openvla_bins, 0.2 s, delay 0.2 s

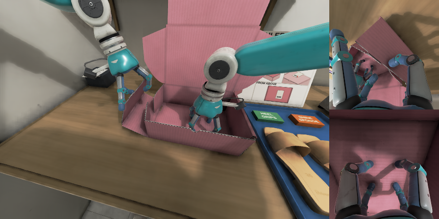R 133 57 399, 0 75 66, -84 35 -41, 64, tips 0 -39 123, 39 0 123, 0 38 123, -40 0 123. L -85 -56 360, 33 76 56, -91 11 39, 37, tips 0 22 112, 95 0 109, 0 -28 111, -93 0 112. Base. Head 12 41. Camera 320, 0 -75 -66

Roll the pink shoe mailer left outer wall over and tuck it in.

128 128 128 128 128 128 139 128 128 128 128 128 128 128 129 128 128 128 128 138 118 116 130 124 133 80 128 134 130 128 128 128 128 128 128 128 128 128 128 128 128 128 128
